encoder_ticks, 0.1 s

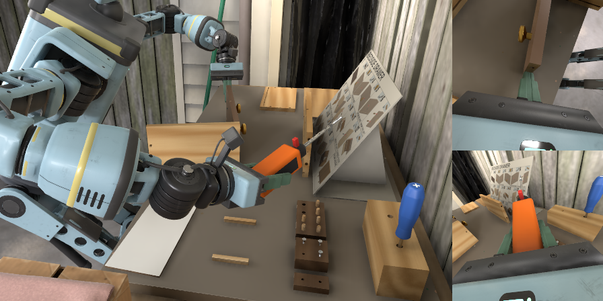R joints 82 111 -73 113 21 28 -118, 469 -484 189, 84 50 -23, 52 -85 4, 42. L joints 129 59 -104 115 -63 54 -49, 463 165 102, -3 -60 -80, -100 5 0, 0. Torso joints 343. Base. Camera 312 -1072 551, 10 88 -46, 99 -12 0
2982,3307,1219,3332,2290,2364,704,42,3516,2720,867,3353,1336,2665,1495,0,343,0,0,2048

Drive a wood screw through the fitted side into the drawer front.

2972,3312,1203,3329,2222,2440,640,32,3516,2720,867,3353,1336,2665,1495,0,343,0,0,2048
